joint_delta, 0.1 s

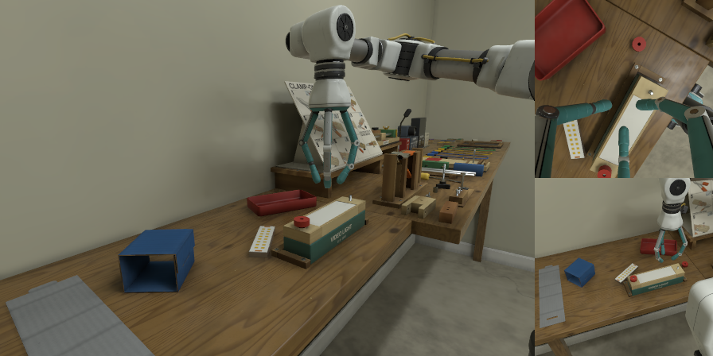R joints 109 28 -90 109 -76 92 82, 411 -4 109, 0 0 -100, -100 2 0, 40, tips 0 -27 200, 23 13 200, -22 13 199. Torso joints 290. Camera 90 526 256, 67 -71 -22, -73 -68 -3

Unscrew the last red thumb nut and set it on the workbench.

R527393481454525467890499t500500500i500500500m501500500
